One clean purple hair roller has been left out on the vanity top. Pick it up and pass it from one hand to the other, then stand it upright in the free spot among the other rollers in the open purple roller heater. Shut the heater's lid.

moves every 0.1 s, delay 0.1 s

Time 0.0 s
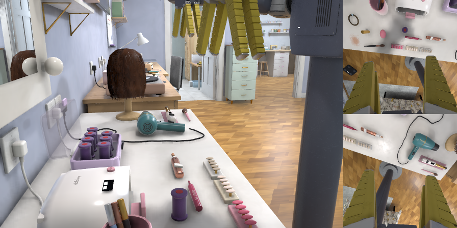C515 R509498506500600500465500594110e506448592 L521507381500600500464500593111e601462354

hold
L498507501499499502500
L496518503498498504460
L493530506497498507460
L491538507496497510460
L490544507495496511460
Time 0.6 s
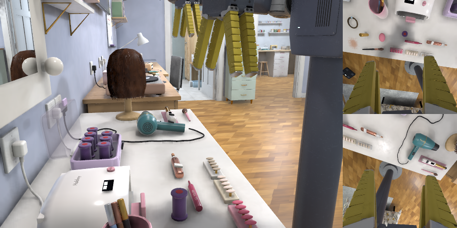C515 R509498506500600500465500594110e506448592 L518519383491599495461501592094e603470353

L490546507494496512460
L490547508494496513471
L490548507494496513500
L491548507494496513500
L491549507494496513500
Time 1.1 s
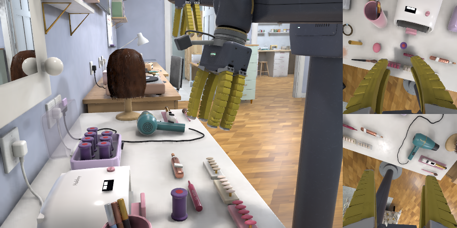C515 R509498506500600500465500594110e506448592 L513544387470594483454501589054e605488355

L492548506494496512500
L493546505495497512500
L494540504496497510500
L496533503497498507500
L497522503
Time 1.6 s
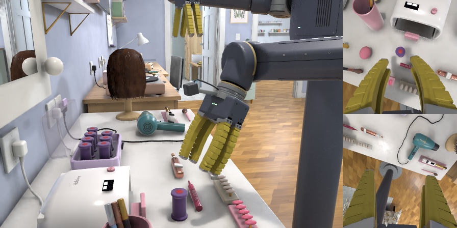C515 R509498506500600500465500594110e506448592 L509566389456586473449500586054e608504360

L499510501499500501500
hold
hold
L500502500
L497513497
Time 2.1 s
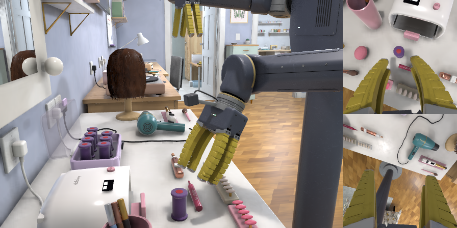C515 R509498506500600500465500594110e506448592 L509569390455585473449500586054e608506361

L493524495
L491529494
L490528494
L491523494
L492518496500500501469
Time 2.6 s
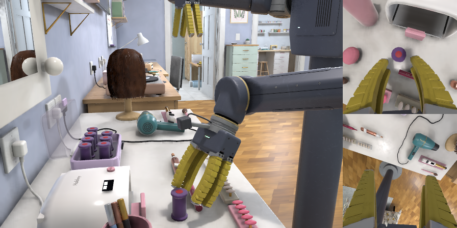C515 R509498506500600500465500594110e506448592 L504582387455585473449500586054e605512365

L494512497
L496509497
hold
hold
hold
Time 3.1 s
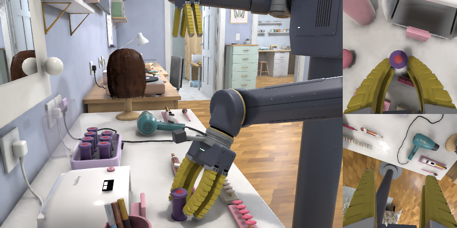C515 R509498506500600500465500594110e506448592 L502587386454585473448500586028e605514366

hold
R500503495499497501460 L502488504
R500506490498494502460 L505477507500501500500
R500508487497492502460 L505476508500507500490
R499508486497492502500 L504482509500514499500
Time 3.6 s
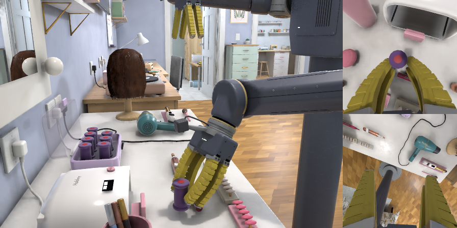C515 R509500503498600497458502591103e505449590 L504579388453585474452500588028e606511364

R499509485497491503460 L503484510500518500500
R499509485496491503461 L503485511500519500500
R499509486496491502500 L502486512500519500500
R499509486497492502500 L502487513501519500500
R499509485497492503500 L502487513501519500504e504485492
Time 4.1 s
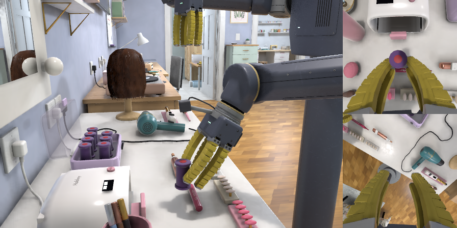C515 R509504495495599491444505582054e504453586 L505572394447585491484500599027e611505359

R500509485497491503500 L501488513500519500500
R499509486496491502500 L501489515500518500500
R499509486496492502500 L501489516501518500500
R499509486497492503500 L501490516501519499500
R499510486497491503500 L501491515500519500500
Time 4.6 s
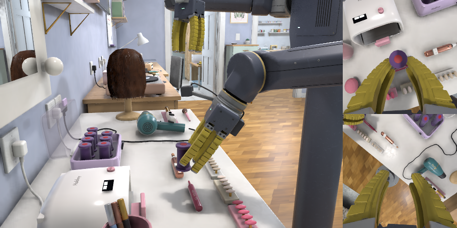C515 R508509487492598484431506572054e503457582 L506565402448585510519500598027e611499356

R499509486496491503500 L501492516500518500500
R500509486496491502500 L501491517500519500500
R500509486497492502500 L500491517500519500500
R499510486497492503500 L500493517500519500500
R499510486496491503500e499513494 L500493517500518500500
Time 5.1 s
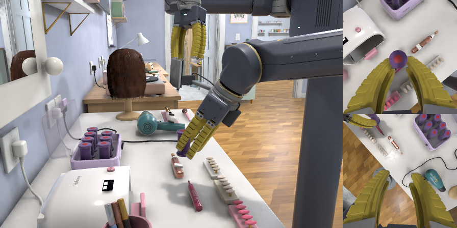C515 R508514479491597477420506560054e502461578 L506561411454585527551500586027e608496356

R499510486496491502500e499514495 L500493517500518500500
R499510486497491502500e500512495 L500494518500519499500
R500509486497491503500 L500494518500519499500
R500510487496492503500 L500494517500519500500
R500510487496492503500 L500495517500519500500
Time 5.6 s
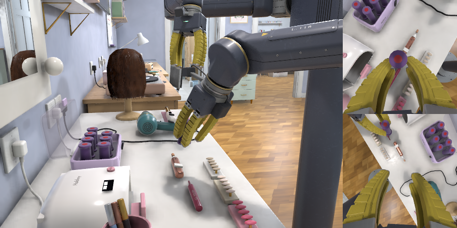C515 R508520472491595470411506545054e502467575 L506558421466585541578500563027e602494358

R499511487497491503500e500503495 L500495517500518500500
R499511487497491502500e499496495 L500495518501518500500
R499510487497492502500e499494495 L500495518500519500500
R499510487496492503500e499494495 L499495518500519500500
R500511487496491503500e499494495 L499495518500518500500
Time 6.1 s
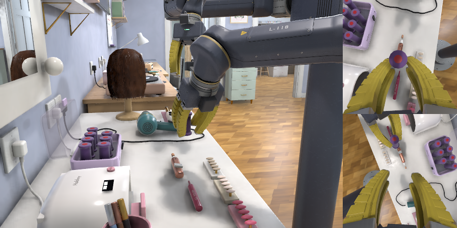C515 R507526465492592463405504530054e502466572 L506555430482585550594500533027e594494364

R500512488497491502500e500494495 L500496518500518500500
R499512489497491502500e500494494 L500497518500518500500
R498512489497492502500e500488494 L499497517500518499500
R500512490497492502500e500483492 L499496517500519499500
R500510493497493502500e500482492 L499496516500518500500
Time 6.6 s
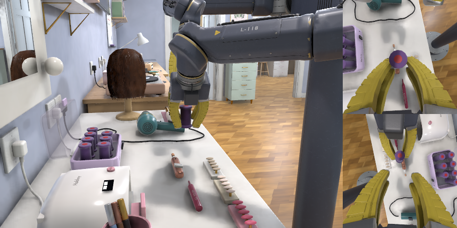C515 R507532459495590457401501514054e502461568 L505553439501585553600500499027e583494371

R500506497e500488496 L500498510500511500500
R500502499 L500500504
hold
L500500500
R500501499
R499508493
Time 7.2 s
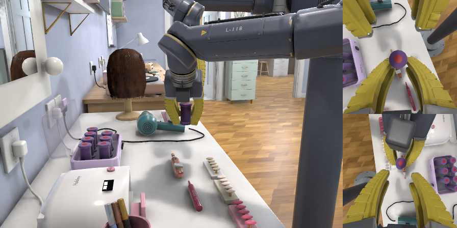C515 R507534458495589455401500511054e502458567 L505553442506585553599500489027e579494374

R499515486
R499519484
R498518487e500506484
R498515490e501500486
R499512492500500501476e501499489
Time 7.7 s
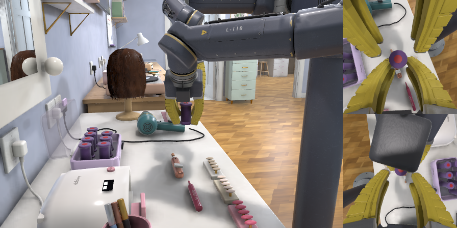C515 R506542451495589455401500511054e502462558 L505553442506585553599500489027e579494374

R500509494e501502492
R500507497e500504496
R500504498e500503498
Re500501500
hold
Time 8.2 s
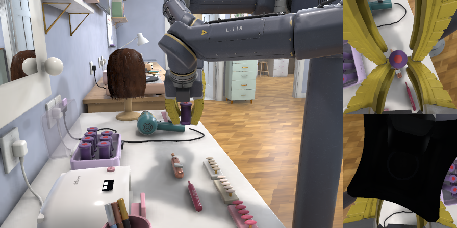C515 R506546449495589455401500511039e502463556 L505553442506585553599500489027e580494374

hold
R500500500500500500493
hold
hold
L500500500500500500529
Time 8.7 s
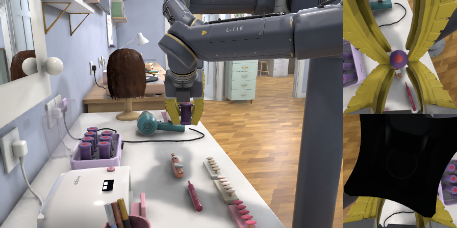C515 R506546449495589455401500511033e502463556 L505553442506585553599500489027e580494374

hold
hold
hold
hold
hold
hold
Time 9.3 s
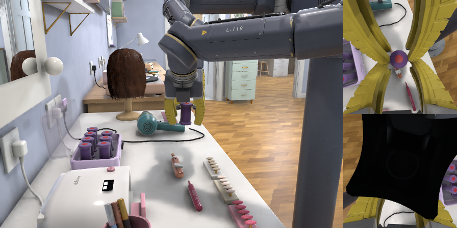C515 R506546449495589455401500511033e502463556 L505553442506585553599500489057e580494374

hold
R498500504 L500499493
R496501512 L500498481
R491502519500501500500 L502495470
R483502524500504500500 L507491464
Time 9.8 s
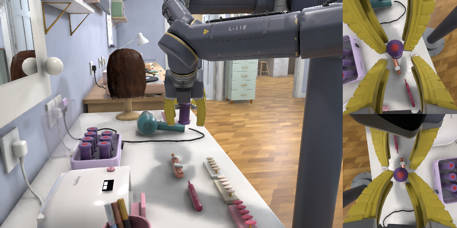C515 R504546453494589455401500511033e502463560 L506552435506585553599500489057e582493372

R473504526500508500500 L512486460
R464506528500512500500 L516482460
R457507528500514500500 L519480464e524483478
R454507526500515500500 L521480468
R453509524500516500500 L519482472
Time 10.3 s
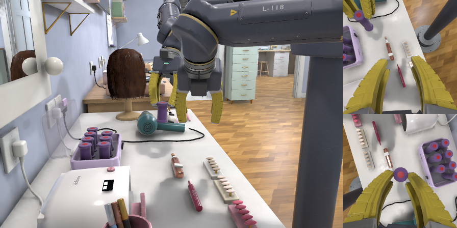C515 R485549468486589457405500532033e502465573 L515542415505585553599500490057e594486360

R452510522500516500500 L516485478
R451511520500516501500 L511489486
R451512518500516501500 L505495494
R452514515500515501500
R456515511500514500500
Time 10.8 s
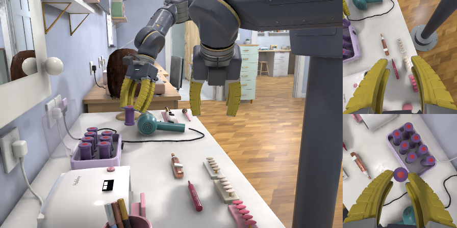C515 R459556478474589463418501558033e502470575 L520538409506585553599500490057e600483357

R463514507500512501500
R471513503500510501500
R481510501500507501500
R492505499
hold
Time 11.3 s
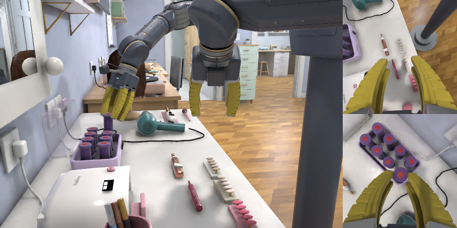C515 R445561480469589467428500570033e502476569 L519538409506585553599500489057e600483357

R501500500
hold
R500505500
R501513500
R501519500
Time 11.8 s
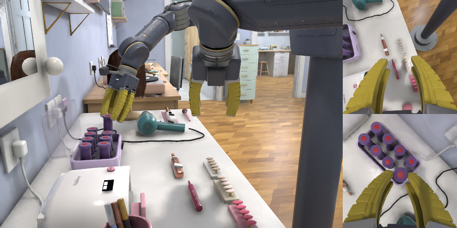C515 R446564480469589467428500569033e502477569 L519538409506585553599500489057e600483357

R501518500
R500515500
R500512500
R500509500
R500507500
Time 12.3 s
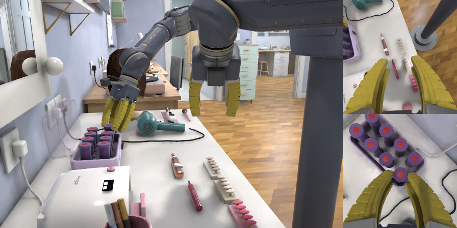C515 R446572480468589467428500570033e503482567 L520538409506585553599500489057e600483357

R500504500500500500514
hold
hold
hold
R500501499
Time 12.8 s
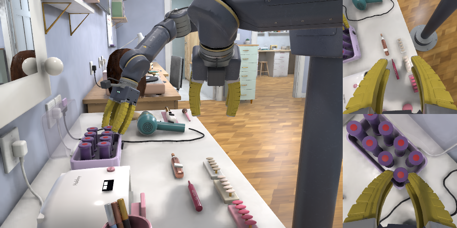C515 R446573480468589467428500570041e503483567 L520538409506585553599500489057e600483357

hold
hold
hold
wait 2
R503490502
R505479502500501501500
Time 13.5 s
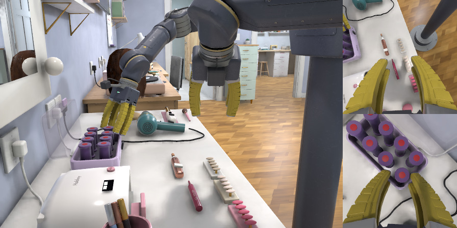C515 R446572480468589467428500569048e503482568 L519538409506585553599500489057e600483357

R504471498499506503500
R501471491497511506512
R497472485496514508500
R493475481496515509500
R489478478496516509500
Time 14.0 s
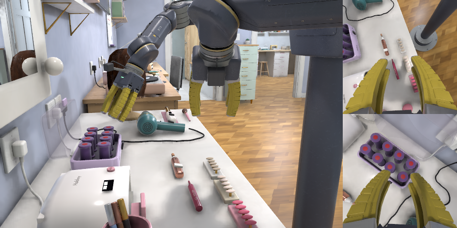C515 R446557475453583470443497582052e502474566 L520538409506585553599500489057e600483357

R486480477495516510500
R482483477495516510500
R480486478495515510500
R478488479496516509500
R476490482496516509500e506498458
